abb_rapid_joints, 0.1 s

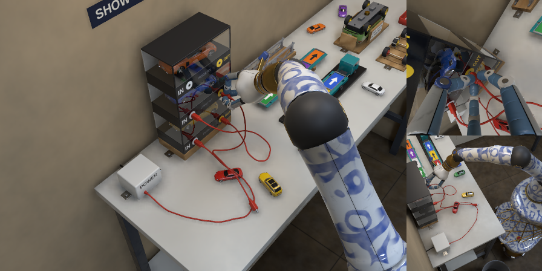R joints -7 39 -40 93 90 44 85, 709 -133 164, 74 16 -66, -64 -14 -76, 9, tips 0 -6 143, 14 7 147, -14 8 147. Torso joints 465. Base. Camera -7 395 955, 58 -35 -73, -57 -82 -6
MoveAbsJ [-7.2,38.5,-39.6,93.3,89.8,43.6,84.5], vmax, fine, tool0;
g_MoveTo 9.3;
Set_thumb [0.0,-6.4,142.8];
Set_index [13.7,6.6,147.2];
Set_middle [-14.3,7.9,146.8];
Set_torso [465.3];
Set_base [0.0,0.0,0.0];

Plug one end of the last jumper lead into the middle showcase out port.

MoveAbsJ [-4.8,36.4,-36.6,100.4,103.0,44.8,68.7], vmax, fine, tool0;
g_MoveTo 22.3;
Set_thumb [0.0,-16.4,144.8];
Set_index [17.7,10.6,146.2];
Set_middle [-18.9,10.7,145.7];
Set_base [-0.2,-0.1,0.0];
